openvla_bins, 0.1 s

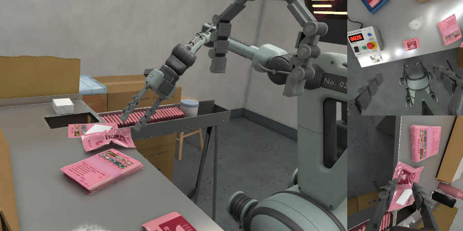R -121 14 824, -62 79 -2, -64 -52 -57, 42. L 103 -44 374, -9 94 34, -56 -33 76, 116. Camera 1121, 9 -94 -34

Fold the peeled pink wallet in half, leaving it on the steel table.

131 130 129 124 126 136 75 128 128 128 128 128 128 255
